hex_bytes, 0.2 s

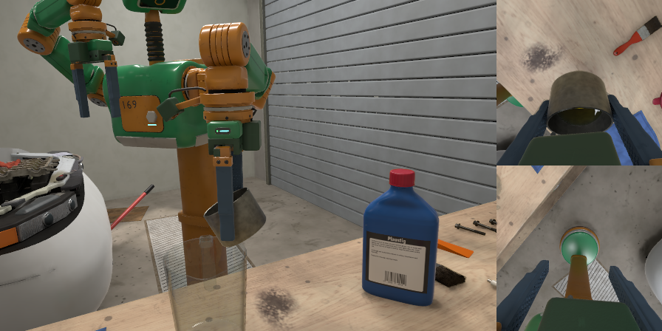R -309 43 758, 0 100 0, -89 0 45, 80. L -30 182 473, -2 100 0, -12 0 -99, 71. Camera 382, -1 22 98, 100 5 0

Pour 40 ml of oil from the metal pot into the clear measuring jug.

8008008008008008000007FF7FA7FF8108CA8003B3
